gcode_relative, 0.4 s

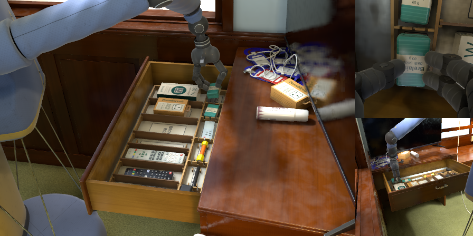R 810 176 777, 17 -7 -98, -94 30 -18, 24, tips 0 -23 176, 15 23 177, -15 23 177. Base. Camera 589 -1397 1823, 4 79 -61, 99 -9 -7

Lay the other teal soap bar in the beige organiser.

G91 G1 X3.8 Y0.2 Z-10.6 A1.1 B1.1 C0.5 S9.4
